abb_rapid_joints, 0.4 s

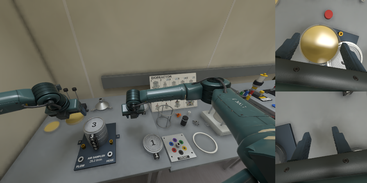R joints 83 36 -98 103 -121 76 83, 519 -144 115, 38 -7 -92, -18 -98 0, 45. L joints 100 38 -107 100 -106 64 63, 552 146 190, 42 -5 -90, -10 -99 0, 85. Torso joints 484. Base. Camera 113 -30 571, 78 -28 -56, -34 -94 0
T_ROB_R: MoveAbsJ [83.2,35.7,-98.3,102.5,-121.2,75.7,83.5], vmax, fine, tool0;
T_ROB_R: g_MoveTo 45.3;
T_ROB_L: MoveAbsJ [100.3,37.6,-107.3,100.4,-106.4,64.5,62.6], vmax, fine, tool0;
T_ROB_L: g_MoveTo 85.2;
Set_torso [484.2];
Set_base [0.0,0.0,0.0];

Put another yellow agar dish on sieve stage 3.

T_ROB_R: MoveAbsJ [80.2,39.3,-98.5,88.0,-119.1,65.0,68.8], vmax, fine, tool0;
T_ROB_L: MoveAbsJ [99.4,36.9,-107.8,107.8,-109.9,64.7,67.9], vmax, fine, tool0;
T_ROB_L: g_MoveTo 82.4;
Set_base [0.0,-0.2,0.0];
